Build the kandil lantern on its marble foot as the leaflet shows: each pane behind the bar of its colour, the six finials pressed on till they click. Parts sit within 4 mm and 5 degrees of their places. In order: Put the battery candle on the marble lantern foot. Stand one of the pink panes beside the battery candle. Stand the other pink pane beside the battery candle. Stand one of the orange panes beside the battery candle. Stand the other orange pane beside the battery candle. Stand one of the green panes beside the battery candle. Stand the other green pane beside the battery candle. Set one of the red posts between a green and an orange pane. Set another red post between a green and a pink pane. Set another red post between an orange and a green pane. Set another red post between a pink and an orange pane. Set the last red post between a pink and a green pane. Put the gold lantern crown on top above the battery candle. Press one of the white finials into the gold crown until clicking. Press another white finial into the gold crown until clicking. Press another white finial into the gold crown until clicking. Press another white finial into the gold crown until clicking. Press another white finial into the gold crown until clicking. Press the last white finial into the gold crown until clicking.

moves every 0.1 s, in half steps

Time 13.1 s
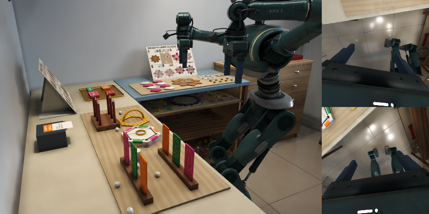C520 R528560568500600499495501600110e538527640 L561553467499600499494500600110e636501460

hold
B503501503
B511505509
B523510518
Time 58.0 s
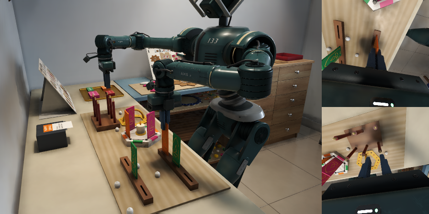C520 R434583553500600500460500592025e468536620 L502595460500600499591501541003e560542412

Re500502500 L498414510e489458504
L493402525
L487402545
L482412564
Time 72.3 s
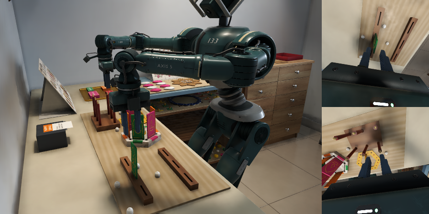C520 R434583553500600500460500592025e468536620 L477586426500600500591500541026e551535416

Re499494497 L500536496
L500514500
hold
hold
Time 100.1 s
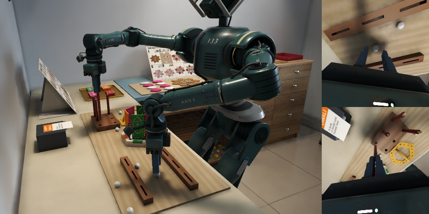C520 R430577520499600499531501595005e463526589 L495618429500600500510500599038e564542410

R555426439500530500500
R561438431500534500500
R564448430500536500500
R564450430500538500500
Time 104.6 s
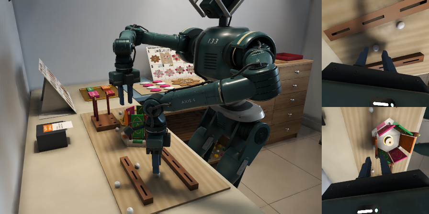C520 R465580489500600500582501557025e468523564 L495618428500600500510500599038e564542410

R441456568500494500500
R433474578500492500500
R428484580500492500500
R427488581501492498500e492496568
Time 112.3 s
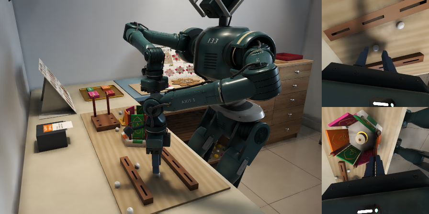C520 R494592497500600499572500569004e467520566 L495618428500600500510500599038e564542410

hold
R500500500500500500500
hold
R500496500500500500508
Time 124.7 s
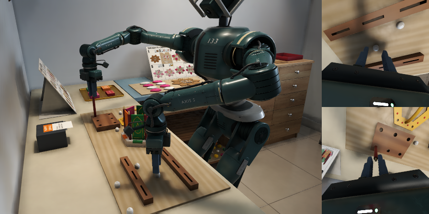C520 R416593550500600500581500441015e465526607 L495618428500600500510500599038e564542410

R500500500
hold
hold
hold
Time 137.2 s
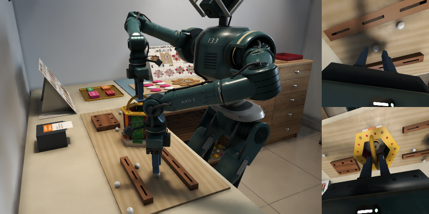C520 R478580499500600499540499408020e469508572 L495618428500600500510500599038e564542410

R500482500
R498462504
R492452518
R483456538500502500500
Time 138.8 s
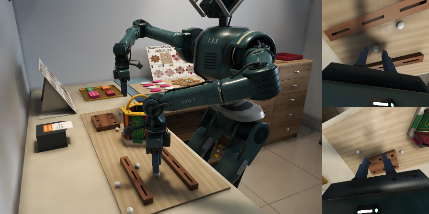C520 R453594554500600499528499404038e473519624 L495618428500600500510500599038e564542410

R463554584500506500500e524544559
R467562579500506500500e523550552
R473574562502504501500e514542532
R481582542
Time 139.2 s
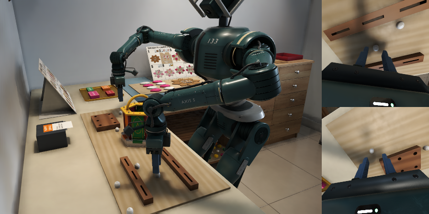C520 R446604568500600499524499403038e477528634 L495618429500600500510500599038e564542410

R491570520
R497548507
R500524500
hold
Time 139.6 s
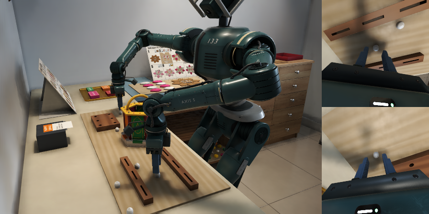C520 R444618572500600500524500403038e476532634 L495618428500600500510500599038e564542410

hold
hold
R498516499500500500491
R498530499
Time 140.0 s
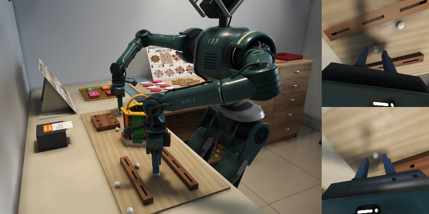C520 R444620572500600499524500403038e476532633 L495618428500600500510500599038e564542410

R500534500
R500526500
R500514500
hold
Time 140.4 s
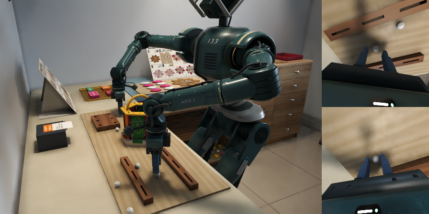C520 R444624572500600500524500403029e474534632 L495618428500600500510500599038e564542410

hold
R500500500500500500471
hold
hold
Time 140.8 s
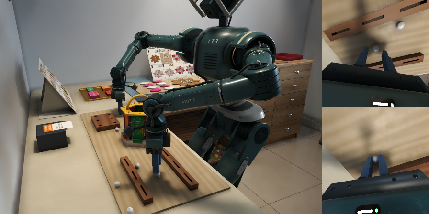C520 R444624572500600499524500403016e474534632 L495618428500600500510500599038e564542410

hold
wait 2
R501480498
R502456495
R508430482500502500500
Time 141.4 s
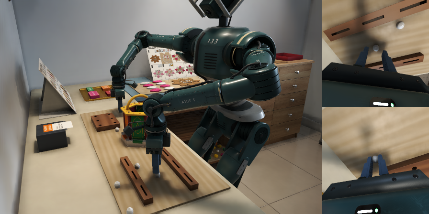C520 R444620572500600499524500403016e475533633 L495618428500600500510500599038e564542410

R514416463500506500500
R523416442500510500500
R532424427501512498500
R536432418501514498500
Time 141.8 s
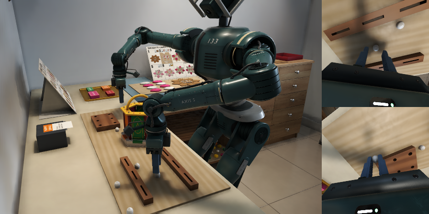C520 R449603561500600500518500402016e474527629 L495618428500600500510500599038e564542410

R537438416500514500500
R538440414500516500500e477460438
R538440414498516499500
R536440413498516499500
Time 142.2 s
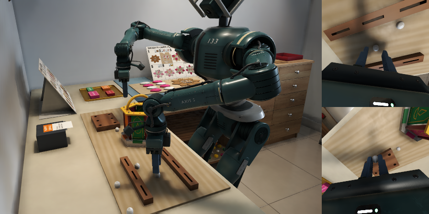C520 R458590543500600500507500400016e469520616 L495618428500600500510500599038e564542410

R535442415500516500500
R538442414500516500500
R539444412500516500500
R536460418500514500500e500468421
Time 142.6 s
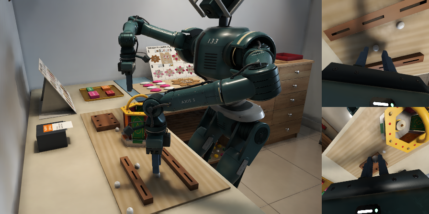C520 R466578525500600500495500400016e467512600 L495618428500600500510500599038e564542410

R532484427500512500500e502478426
R522522451
R512550473
R504552491
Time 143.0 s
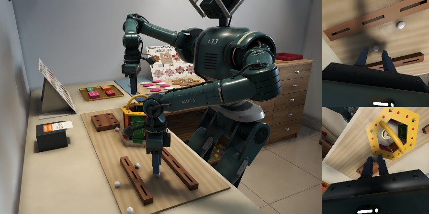C520 R471581514500600500490500401016e466512588 L495618428500600500510500599038e564542410

R501536498
R500518500
R500508500
hold
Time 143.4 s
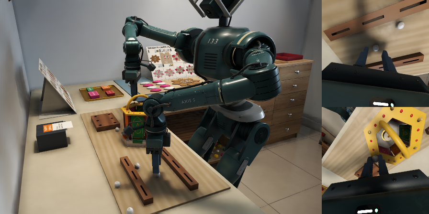C520 R471586513500600500490500401016e465514587 L495618428500600500510500599038e564542410

hold
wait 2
R498502499
R498504499
R500508500
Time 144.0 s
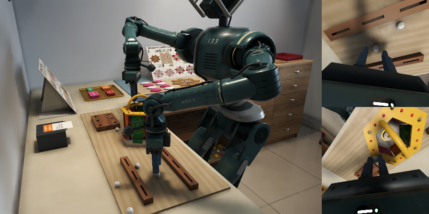C520 R471586513500600500490500401016e465514587 L495618428500600500510500599038e564542410

R502510501
R502512501
R500514500
R500516500
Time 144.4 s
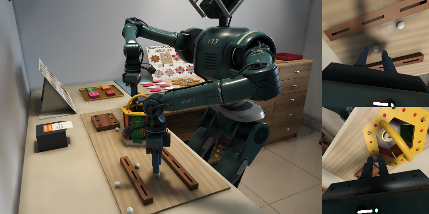C520 R471589513500600500490500401016e465515587 L495618428500600500510500599038e564542410

R500518500
R500522500500502500500
R499524502
R501522503501500498500
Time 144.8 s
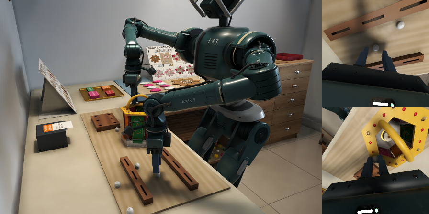C520 R471589513499600499489499401016e465516586 L495618429500600500510500599038e564542410

hold
hold
R501508503
R499500502
R499496502
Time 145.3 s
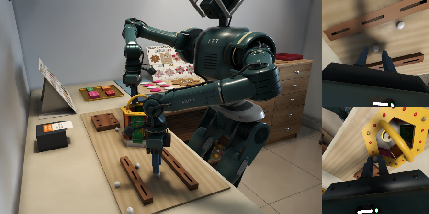C520 R471590513500600499489499401016e465516586 L495618428500600500510500599038e564542410

R499494502
hold
R500496500
hold
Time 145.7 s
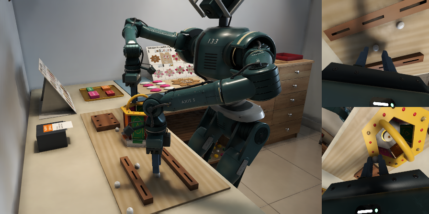C520 R471589513500600499489499401016e465516587 L495618428500600500510500599038e564542410

hold
R502502501
R500506500500500500510
hold
hold
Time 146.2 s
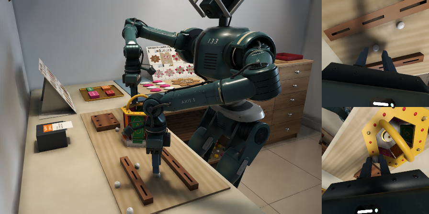C520 R471590513500600499489499401026e465516587 L495618428500600500510500599038e564542410

hold
R500496500500500500508
R500480500
R497462501
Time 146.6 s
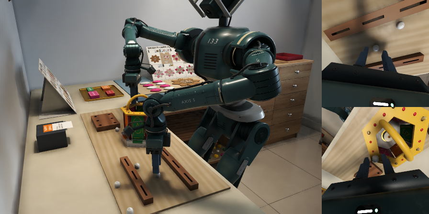C520 R471588513500600499489499401034e465515587 L495618428500600500510500599038e564542410

R488458503500506500500
R473466506500512500504
R462488507500524500500
R458512510500532500500
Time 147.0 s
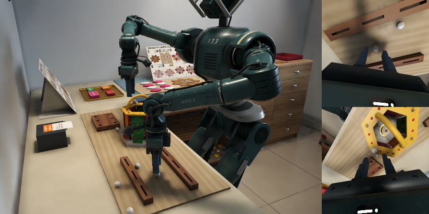C520 R466581514500600499480499402038e466513589 L495618428500600500510500599038e564542410

R456530511500536500500
R453540512500538500500e496512500
R454546510502538501500
R458552510500538500500
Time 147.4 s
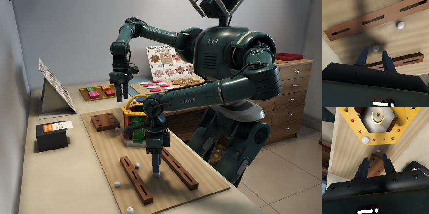C520 R457589516500600499455499411038e465516589 L495618428500600500510500599038e564542410

R464568508500528500500
R465584509500520500500
R475596507
R483596503
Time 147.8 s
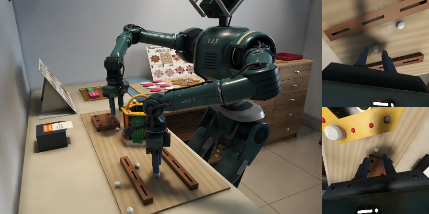C520 R450605518501600499441500419038e463525588 L495618428500600500510500599038e564542410

R492580503499500502500
R497554501
R500526500
hold
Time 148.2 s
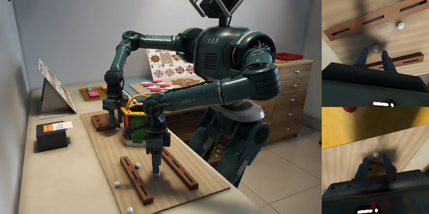C520 R449618518500600499441499419038e462531586 L495618428500600500510500599038e564542410

hold
hold
R500516500500500500491
R501532498
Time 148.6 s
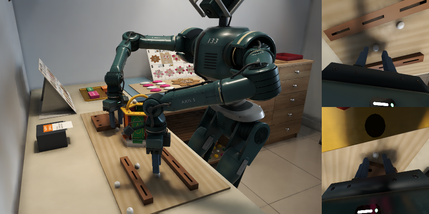C520 R449620518500600499441499419033e462532586 L495618428500600500510500599038e564542410

R501534498
R500524500
R500514500
hold
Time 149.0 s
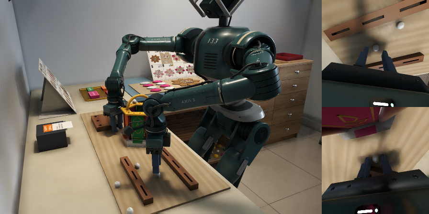C520 R449625518500600499441499419029e462535584 L495618428500600500510500599038e564542410

hold
R500500500500500500471
hold
hold
hold
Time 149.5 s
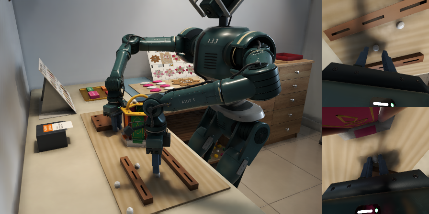C520 R449625518500600499441499419017e462535584 L495618428500600500510500599038e564542410

hold
hold
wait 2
R500482500
R501458498
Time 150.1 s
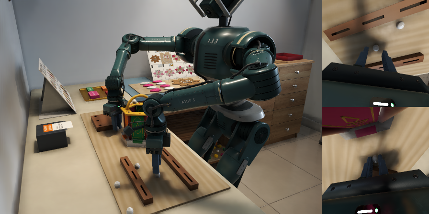C520 R449622518500600499441499419016e462535584 L495618428500600500510500599038e564542410

R502428495
R507408490e506446507
R512398483
R518398475
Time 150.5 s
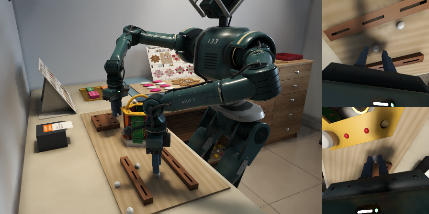C520 R451603515499600499441499419016e463525586 L495618428500600500510500599038e564542410

R522400466
R526402461
R530406456
R532416453
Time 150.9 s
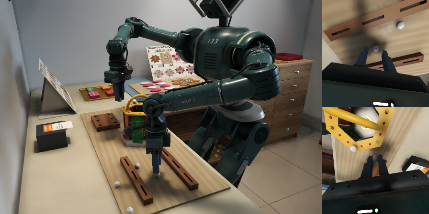C520 R457583507500600499441499419016e465515582 L495618428500600500510500599038e564542410

R530440456
R525470463
R515512476
R508542486
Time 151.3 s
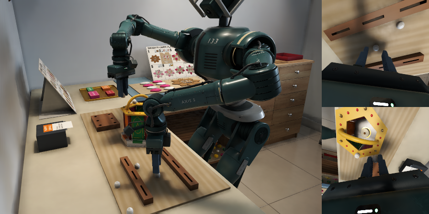C520 R461579500500600500441500419016e467512575 L495618428500600500510500599038e564542410

R502548495
R500532500
R499518502
R499508502
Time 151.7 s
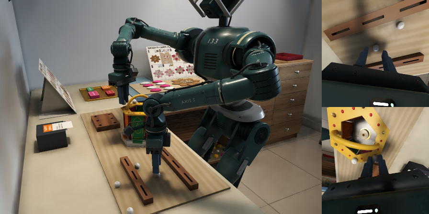C520 R461586500500600499441499419016e467515574 L495618428500600500510500599038e564542410

R500502500
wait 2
R501504498
R501506498
R498510499
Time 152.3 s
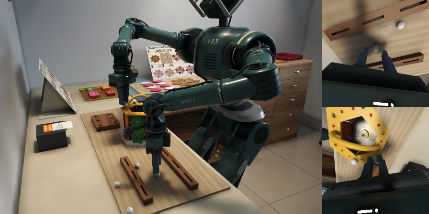C520 R462586500500600499441500419016e466516574 L495618428500600500510500599038e564542410

R498510499
R500512500
R500514500
R500516500
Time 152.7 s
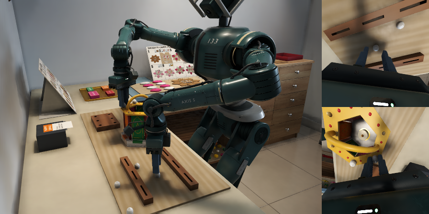C520 R461589500500600499441499419016e466517574 L495618428500600500510500599038e564542410

R500518500
R501522503
R501524503
hold
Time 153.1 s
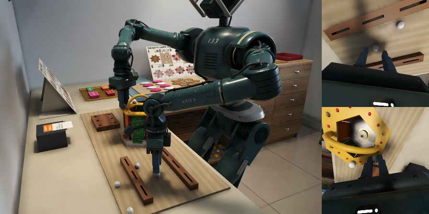C520 R461589500499600499441498419016e466517573 L495618429500600500510500599038e564542410

R501522503
hold
hold
R501510503
